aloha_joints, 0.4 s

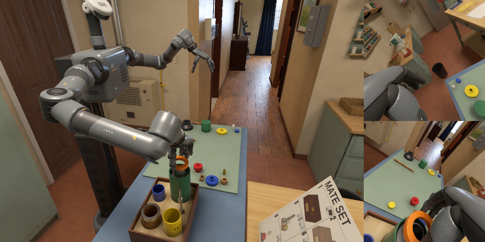R joints 23 85 -34 68 -51 78 89, 502 -460 219, -3 0 -100, 35 94 -1, 59, tips 17 6 123, 27 81 124, 6 81 125, -13 42 57. L joints 42 60 -21 125 53 -96 51, 567 215 376, 0 0 -100, -100 0 0, 96, tips 17 13 122, 29 -106 123, 6 -107 125, -18 -107 121. Torso joints 802. Base. Camera 589 -1010 663, -12 88 -46, 99 11 -4
[0.729, 1.043, -0.370, 2.173, 0.928, -1.683, 0.894, 1.00, 0.017, 0.013, 0.122, 0.029, -0.106, 0.123, 0.006, -0.107, 0.125, -0.018, -0.107, 0.121, 0.406, 1.490, -0.586, 1.186, -0.890, 1.357, 1.556, 0.61, 0.017, 0.006, 0.123, 0.027, 0.081, 0.124, 0.006, 0.081, 0.125, -0.013, 0.042, 0.057, 0.802, 0.000, 0.000, 0.000]

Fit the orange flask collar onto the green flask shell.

[0.728, 1.043, -0.369, 2.174, 0.928, -1.684, 0.895, 1.00, 0.017, 0.013, 0.122, 0.029, -0.106, 0.123, 0.006, -0.107, 0.125, -0.018, -0.107, 0.121, 0.390, 1.490, -0.581, 1.191, -0.887, 1.338, 1.542, 0.46, 0.018, 0.022, 0.123, 0.026, 0.073, 0.123, 0.006, 0.073, 0.122, -0.013, 0.041, 0.058, 0.802, 0.000, 0.000, 0.000]
